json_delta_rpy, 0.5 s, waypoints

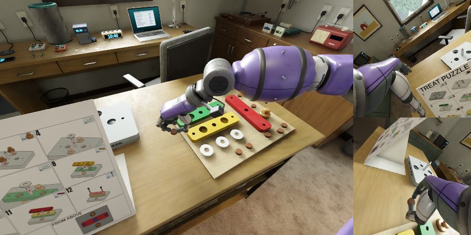R 450 -168 70, 0 0 -100, 55 83 0, 8, tips 18 30 107, 18 62 108, 6 44 65, -10 42 58. L 453 398 348, 0 0 -100, -100 0 0, 96, tips 15 12 123, 21 -106 124, 4 -106 125, -13 -107 122. Base. Head -27 45. Camera 178 -37 442, 62 -32 -71, -46 -89 0

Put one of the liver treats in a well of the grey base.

{"right": {"position": {"x": 84.7, "y": 178.5, "z": 5.1}, "rotation": {"roll": -0.1, "pitch": 0.0, "yaw": 18.9}, "grip": 0.00, "thumb": {"thumb_x": -0.3, "thumb_y": 2.0, "thumb_z": -1.7}, "index": {"index_x": 0.2, "index_y": -4.6, "index_z": -1.8}, "middle": {"middle_x": 0.0, "middle_y": 0.0, "middle_z": -0.1}, "ring": {"ring_x": 0.0, "ring_y": 0.0, "ring_z": -0.1}}, "left": {"position": {"x": 0.0, "y": 0.1, "z": -0.3}, "rotation": {"roll": -0.1, "pitch": 0.0, "yaw": 0.0}}}
